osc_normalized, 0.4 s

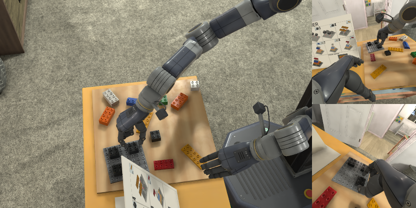R 649 -54 56, 3 26 -97, 99 -12 0, 20, tips 16 22 124, 16 69 125, 7 45 63, -10 42 56, -22 42 51. L 430 120 119, 0 -43 -90, -100 -1 0, 96, tips 15 12 123, 21 -106 124, 4 -106 125, -13 -107 122, -28 -104 102. Base. Camera 799 536 1103, -21 -55 -81, -93 37 0

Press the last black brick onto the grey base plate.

[-0.360, -0.085, 0.106, 0.206, -0.028, -0.048, 0.37, 0.000, -0.029, 0.000, 0.000, 0.034, 0.001, 0.000, -0.004, 0.051, 0.001, -0.010, 0.032, 0.002, -0.012, 0.047, 0.000, 0.000, 0.000, 0.000, 0.000, 0.000, -1.00, 0.000, 0.000, 0.000, 0.000, 0.000, 0.000, 0.000, 0.000, 0.000, 0.000, 0.000, 0.000, 0.000, 0.000, 0.000, 0.000, 0.000, 0.000]
